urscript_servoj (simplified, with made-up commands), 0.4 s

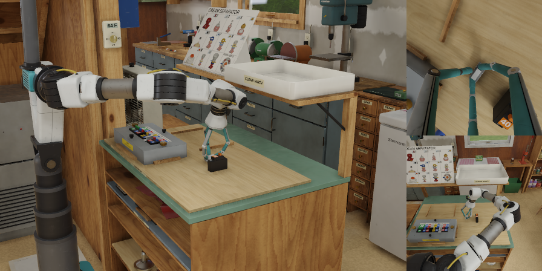R joints 102 50 -115 80 -64 65 -68, 598 -208 904, 1 31 -95, -2 -95 -31, 21, tips 0 -11 197, 19 6 199, -19 5 199. Torso joints 347. Base. Camera -300 -1802 1558, 46 84 -30, 88 -48 -1
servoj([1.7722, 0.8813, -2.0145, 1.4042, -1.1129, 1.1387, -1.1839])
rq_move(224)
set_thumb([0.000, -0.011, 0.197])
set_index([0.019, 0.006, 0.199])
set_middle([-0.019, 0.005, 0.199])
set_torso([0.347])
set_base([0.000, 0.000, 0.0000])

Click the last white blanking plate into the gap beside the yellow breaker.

servoj([1.8338, 0.8908, -1.9926, 1.4161, -1.1017, 1.2105, -1.1612])
rq_move(246)
set_index([0.005, 0.003, 0.195])
set_middle([-0.005, 0.003, 0.195])
set_base([0.000, 0.000, -0.0001])
